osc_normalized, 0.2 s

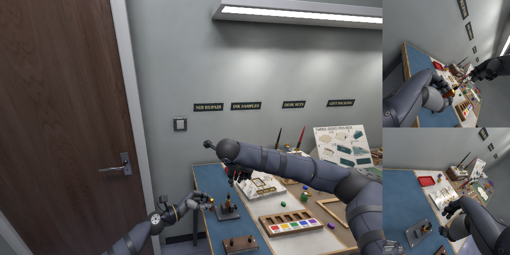R 529 -270 188, 0 0 -100, 50 -87 0, 24, tips 15 27 125, 23 67 125, 6 66 125, -10 40 66, -21 39 59. L 518 -162 106, -30 -95 -5, -96 30 0, 12, tips 15 -32 124, 21 -59 125, 4 -59 125, -13 -58 121, -27 -55 109. Base. Camera 141 -16 593, 92 -17 -36, -18 -98 0

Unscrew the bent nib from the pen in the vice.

[0.018, 0.079, -0.147, -0.007, -0.001, -0.505, 0.49, 0.000, 0.000, 0.000, 0.000, 0.000, 0.000, 0.000, 0.000, 0.000, 0.000, 0.000, 0.000, 0.000, 0.000, 0.000, 0.000, 0.000, 0.000, 0.000, 0.000, 0.000, 1.00, 0.000, 0.000, 0.000, 0.000, 0.000, 0.000, 0.000, 0.000, 0.000, 0.000, 0.000, 0.000, 0.000, 0.000, 0.000, 0.000, 0.000, 0.000]
